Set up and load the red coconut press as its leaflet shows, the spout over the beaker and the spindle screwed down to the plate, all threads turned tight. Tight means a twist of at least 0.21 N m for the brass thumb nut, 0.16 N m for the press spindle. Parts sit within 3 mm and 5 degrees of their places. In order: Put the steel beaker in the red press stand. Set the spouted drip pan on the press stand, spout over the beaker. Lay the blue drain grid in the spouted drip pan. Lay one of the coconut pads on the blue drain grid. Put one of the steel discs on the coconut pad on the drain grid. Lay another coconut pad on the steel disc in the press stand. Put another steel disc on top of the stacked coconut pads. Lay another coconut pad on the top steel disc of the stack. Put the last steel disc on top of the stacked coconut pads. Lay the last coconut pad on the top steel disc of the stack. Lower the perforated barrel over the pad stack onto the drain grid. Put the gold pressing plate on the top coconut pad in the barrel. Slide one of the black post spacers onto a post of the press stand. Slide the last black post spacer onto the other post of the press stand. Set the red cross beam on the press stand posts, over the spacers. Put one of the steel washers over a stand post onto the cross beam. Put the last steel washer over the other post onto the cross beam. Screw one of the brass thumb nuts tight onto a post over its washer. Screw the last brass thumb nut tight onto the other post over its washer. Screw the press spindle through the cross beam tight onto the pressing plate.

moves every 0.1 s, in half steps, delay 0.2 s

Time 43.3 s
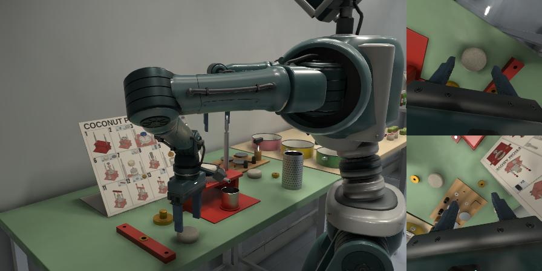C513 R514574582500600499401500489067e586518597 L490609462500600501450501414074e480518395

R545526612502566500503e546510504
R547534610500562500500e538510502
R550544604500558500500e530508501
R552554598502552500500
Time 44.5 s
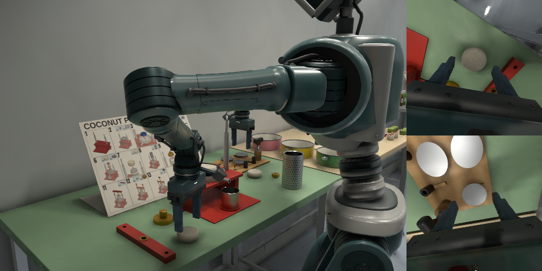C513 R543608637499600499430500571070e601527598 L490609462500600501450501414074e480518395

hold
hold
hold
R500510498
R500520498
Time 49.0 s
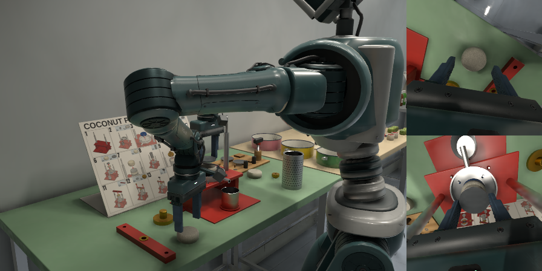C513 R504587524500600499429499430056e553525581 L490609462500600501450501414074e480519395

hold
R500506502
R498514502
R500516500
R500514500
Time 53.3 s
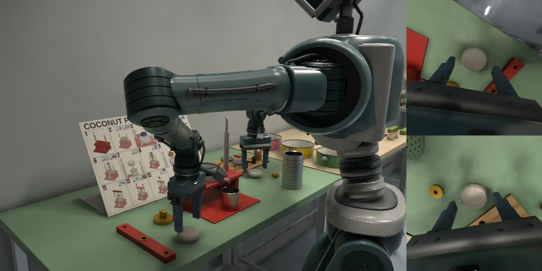C513 R550613578500600499403500475073e614526597 L490609462500600501450501414074e480518396

R500514498
hold
hold
R500500500500500500480
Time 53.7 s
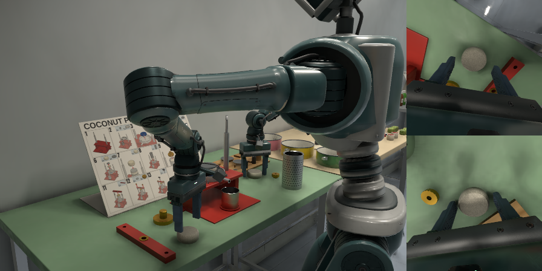C513 R549619578500600499403500475073e612527597 L490609462500600501450501414074e480518396

hold
hold
hold
hold
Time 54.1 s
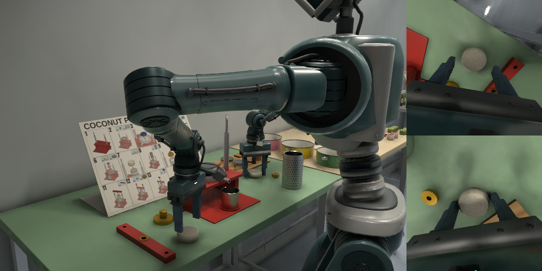C513 R549619578500600499403500475062e612527597 L490609462500600501450501414074e480518396

hold
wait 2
R498484502
R492462502
R476432503500498500500
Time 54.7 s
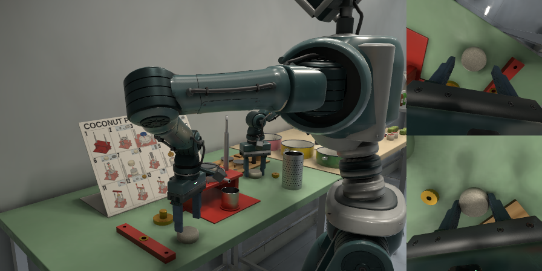C513 R549619578500600499403500475055e612527597 L490609462500600501450501414074e480518396

R456410500500494500500
R442400492500488500500
R433398481500482500500
R427404469500478500500
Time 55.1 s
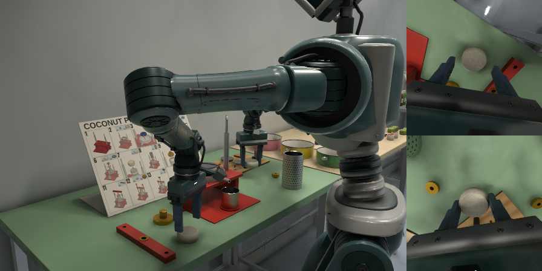C513 R544606578500600499404500473055e612524598 L490609462500600501450501414074e480518396

R422408457500476500500e420476503
R422420445500474500500
R421426435500472500500
R421440423500474500500
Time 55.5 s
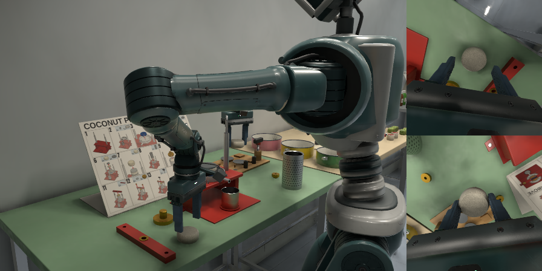C513 R529585572500600499409499458055e599521599 L490609462500600501450501414074e480518396

R422450415500474500500
R424464407500476500500
R430478399500478500500
R444504394500482500500
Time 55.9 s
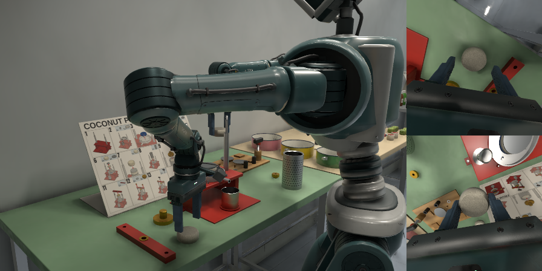C513 R512571556500600499419500441055e577517594 L490609462500600501450501414074e480518395

R464530394500486500500e422508451
R494560412
R519574437500498502500
R523566465
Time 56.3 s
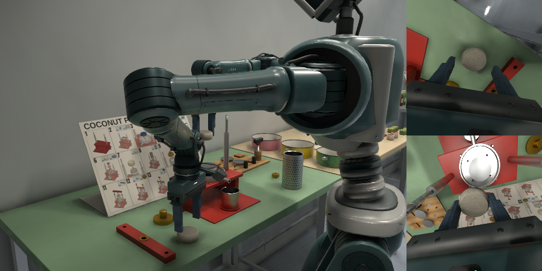C513 R501571533501600499428500430055e556517583 L490609462500600501450501414074e480518395

R515548487
R504524496
hold
R500500500
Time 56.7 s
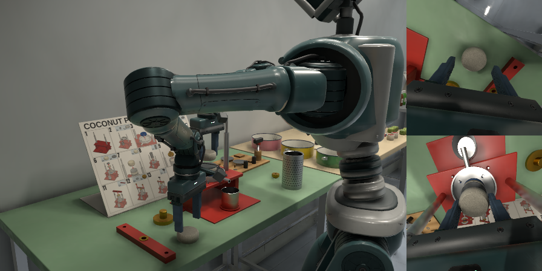C513 R504585524501600499429500430055e553523581 L490609462500600501450501414074e480518395

hold
R500502500
R500508500
R500514500
R500514502
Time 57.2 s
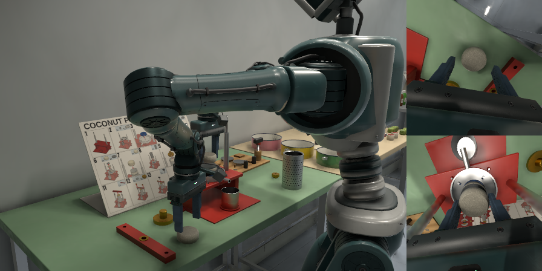C513 R504586524500600499429500430055e553523581 L490609462500600501450501414074e480518395

R500512502
R500508500
hold
hold
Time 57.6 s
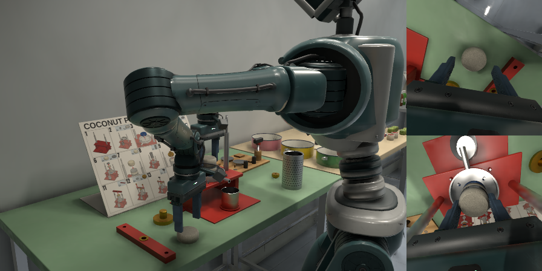C513 R504589524501600499429500430055e553525580 L490609462500600501450501414074e480518395

hold
R500500500500500500512
hold
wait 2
R500498500
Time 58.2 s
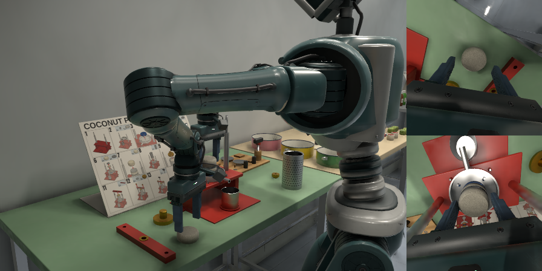C513 R504589524500600499429500430067e553525580 L490609462500600501450501414074e480518395

R500484500
R498466504
R489446520
R480436541498504500500
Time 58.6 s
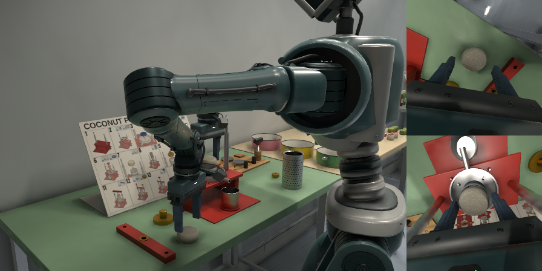C513 R504587524500600499429500430067e553525581 L490609462500600501450501414074e480518395

R481442575498512500500
R490460602500520500500
R503480620502526500500
R515500623502530500500
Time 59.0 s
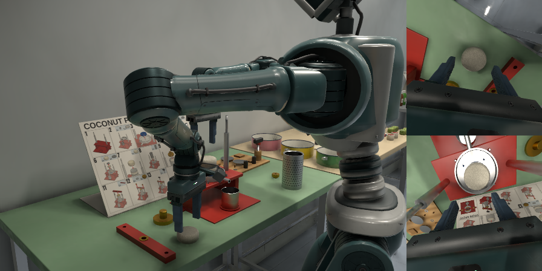C513 R500575536500600498425499434067e557519584 L490609462500600501450501414074e480518395

R525516623500532500500
R531526619500532500500e571502531
R535534618500532500500
R537540614500528500503
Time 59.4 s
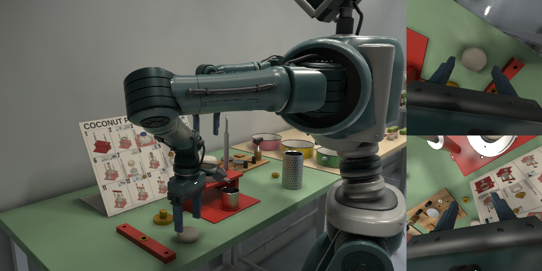C513 R504575562500600499412499452067e571518592 L490609462500600501450501414074e480518395

R539546608500524498500
R539548608502520500500
R541552608502512500500
R541556608
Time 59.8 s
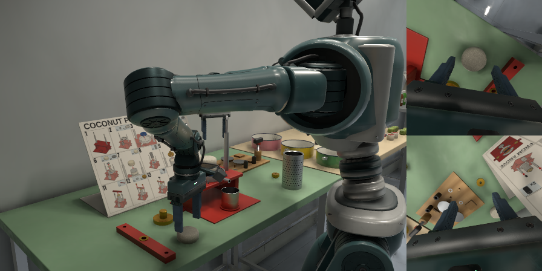C513 R512584586500600498404500471070e584521597 L490609462500600501450501414074e480518395

R540560602500502500500
R540564600
R536566592
R529564579
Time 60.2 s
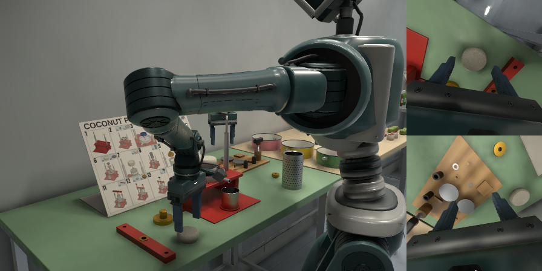C513 R521597609500600498403499475070e592524598 L490609462500600501450501414074e480518395

R516554549
R507540520
R502522504
hold
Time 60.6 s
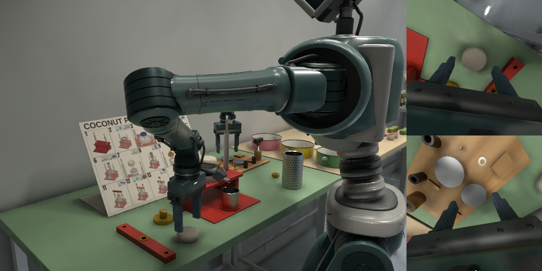C513 R526609623500600498403499475070e592529597 L490609462500600501450501414074e480518395

hold
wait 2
R500510500
R500520500
R500526500
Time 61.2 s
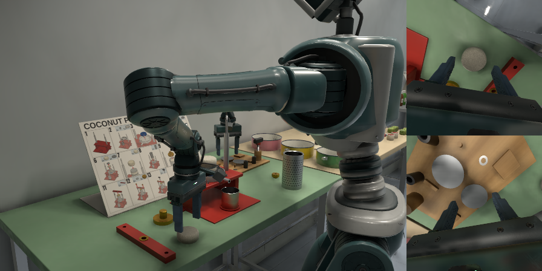C513 R526611623500600499403499475070e591530597 L490609462500600501450501414074e480518395

R500522500
R500514500
Re496494500
hold
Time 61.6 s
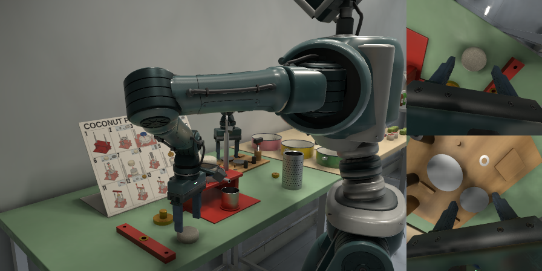C513 R526615623500600499403499475070e590532596 L490609462500600501450501414074e480518395

hold
hold
R500500500500500500482
hold
hold
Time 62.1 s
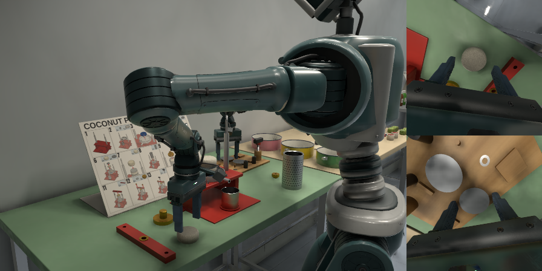C513 R526616623499600499403499475070e590532596 L490609462500600501450501414074e480518395

hold
hold
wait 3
R496486500
R490470494500498500500
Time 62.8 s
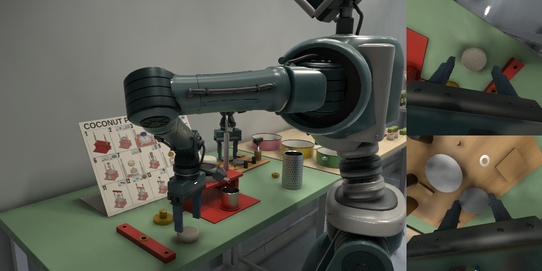C513 R526616623499600499403499475056e590532596 L490609462500600501450501414074e480518395

R475450471500494500500
R464434448500488500500
R459428426500476500500
R462430410500464500500
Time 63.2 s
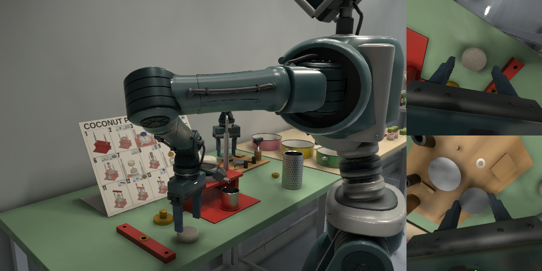C513 R524610620500600499404499473056e590529597 L490609462500600501450501414074e480518395

R468438403500454500500
R472440401500448500500
R474444397498444498500
R474446395498442498500
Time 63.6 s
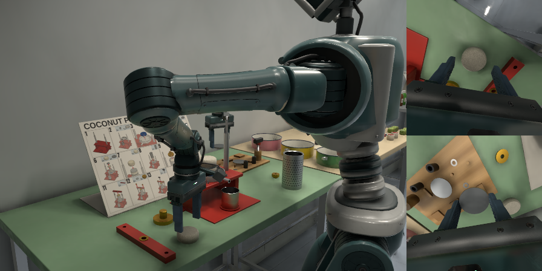C513 R516596602499600500413499450056e589524597 L490609462500600501450501414074e480518395

R477450391498440500500
R479454391500440500500e458482490
R481458389500442500500e449478486
R481460389500444500500
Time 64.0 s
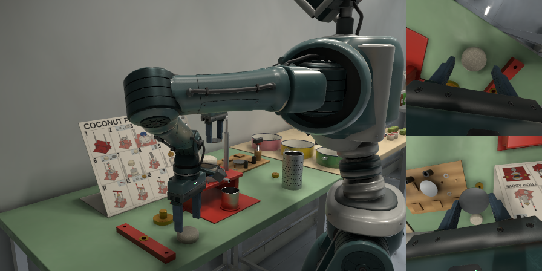C513 R510584580500600499442499418056e583521596 L490609462500600501450501414074e480518395

R483464387498450500500
R483470385498456500500
R485480381500464500500
R487492383500476500500
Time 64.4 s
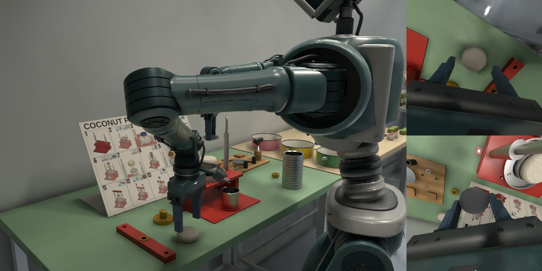C513 R506575556500600499480499402056e572518593 L490609462500600501450501414074e480518395

R492512394498488500500
R498532410
R500538446
R501534478
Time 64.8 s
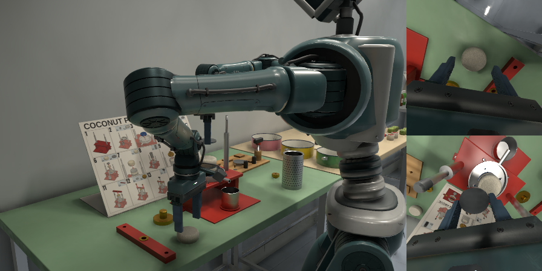C513 R504574531500600499499499400056e557517584 L490609462500600501450501414074e480518395

R502520496
R500506500
hold
hold
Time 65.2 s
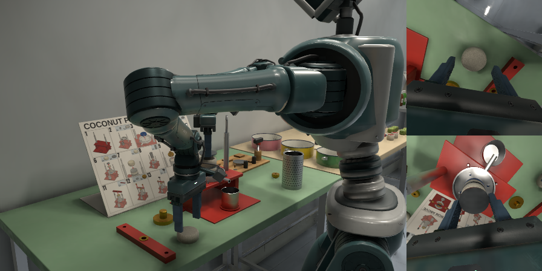C513 R504581524500600499499499400056e553521581 L490609462500600501450501414074e480518395

R500508500
R500514500
R500516500
R500512500
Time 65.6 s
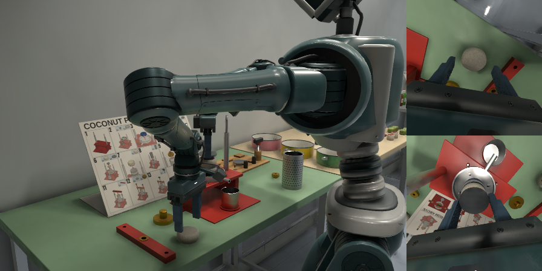C513 R504582524501600499499499400056e553521581 L490609462500600501450501414074e480518395

R500508500
hold
hold
R500500500500500500511
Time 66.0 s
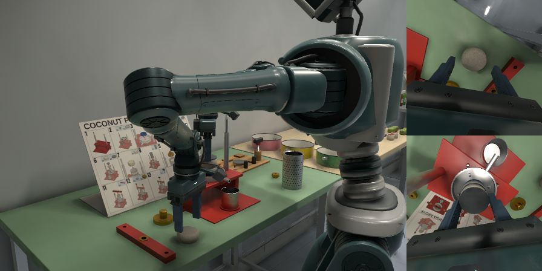C513 R504584524500600499499499400056e553523581 L490609462500600501450501414074e480518395

hold
hold
hold
R500498500
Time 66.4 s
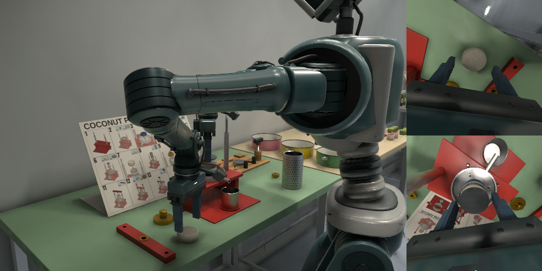C513 R504584524500600499499499400067e553523581 L490609462500600501450501414074e480518395

R500486502
R502468506
R509444520500506500500e515464515
R518430543502514500500
R529442573500532500500
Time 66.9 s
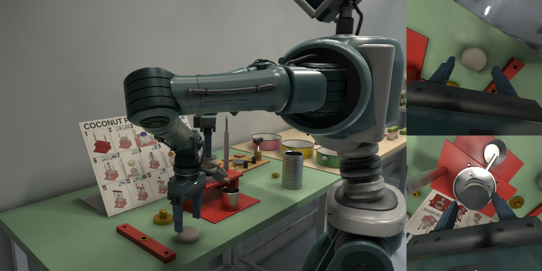C513 R504579525500600499499499400067e553521581 L490609462500600501450501414074e480518395

R540464598500550500500
R545486612500564500500
R545502612500570498500
R543516608500576498500
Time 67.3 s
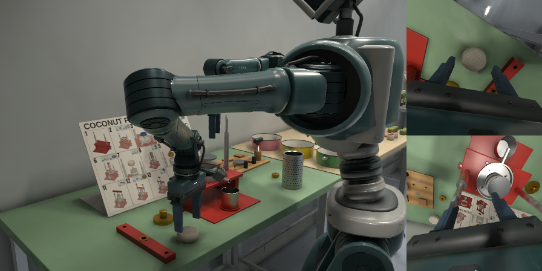C513 R511569542500600499471499404067e566515590 L490609462500600501450501414074e480519395

R542524606500580500500
R542530606500582500500e583506518
R540534602500580500500e578502511
R540542602500580500500
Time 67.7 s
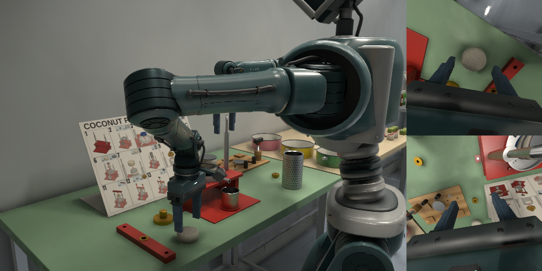C513 R520572565500600499424499435067e586517597 L490609462500600501450501414074e480519395

R542548602502578498503
R540554600502572498500
R538562598500566500500
R536570592500556500500
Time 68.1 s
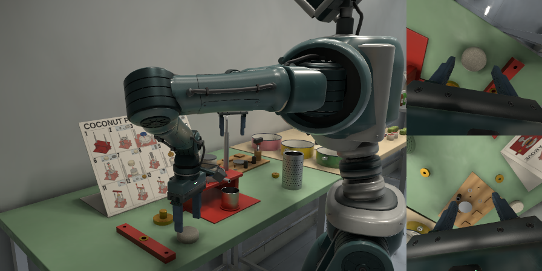C513 R529581587500600499401500489070e601518599 L490609462500600501450501414074e480518395

R535580584502542500500
R527588567502522500500
R520588551
R511568528
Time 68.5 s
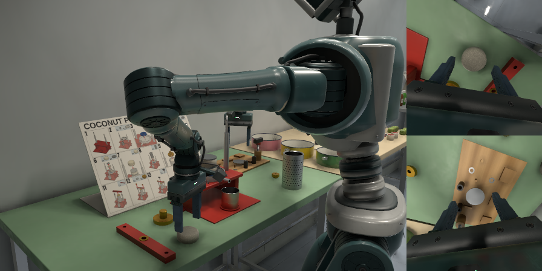C513 R536597606500600499403500526070e608522598 L490609462500600501450501414074e480518395

R504544510
R500520502500500502500
R500506500
hold
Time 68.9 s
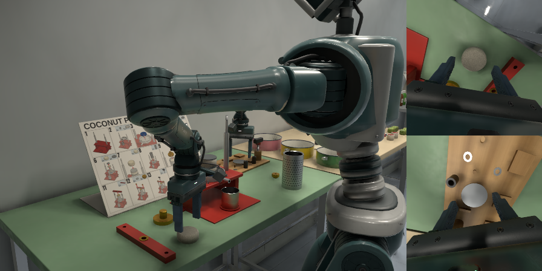C513 R539610611500600499404500526070e606526598 L490609462500600501450501414074e480518395

hold
hold
L498510500
L498520502
L498532502
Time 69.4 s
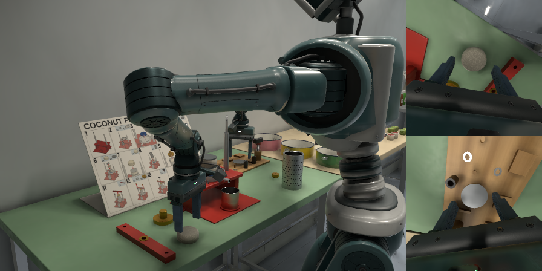C513 R538611611499600499404500527070e606526598 L490609462500600501450501414074e480518395

L500538500
L500534500
L500526500
L500514500
